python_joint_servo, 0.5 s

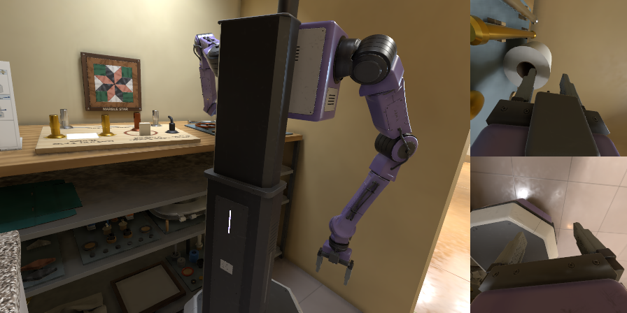R joints 39 22 40 63 -147 -25 118, 199 -241 420, 0 0 -100, 0 -100 0, 94. L joints 130 51 -18 95 134 -78 -51, 568 508 956, 98 -18 -7, 8 6 99, 51. Torso joints 761. Base. Camera -688 -356 1082, 80 54 -27, 58 -81 7
right.servo_j([0.672, 0.391, 0.690, 1.091, -2.566, -0.440, 2.056])
right.gripper.move(0.094)
left.servo_j([2.263, 0.888, -0.322, 1.655, 2.342, -1.357, -0.894])
left.gripper.move(0.051)
torso.move(0.761)
base.move(0.000, 0.000, 0.000)

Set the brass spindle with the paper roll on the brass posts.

right.servo_j([0.673, 0.392, 0.690, 1.093, -2.566, -0.442, 2.056])
left.servo_j([2.463, 0.591, -0.448, 1.850, 2.616, -0.761, -0.837])
left.gripper.move(0.045)
